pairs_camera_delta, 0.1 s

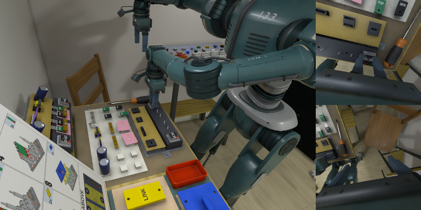R -78 -276 966, -6 83 56, -35 -54 76, 110. L -19 -11 877, -6 83 56, -35 -54 76, 28. Base. Camera 534, 6 -83 -56

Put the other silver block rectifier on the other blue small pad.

R: position x=+0 y=+0 z=+0 | L: rotation rx=+0.0 ry=-0.1 rz=+0.0 grip=+15 | base forward=+0 left=+0 turn_left=+0.0
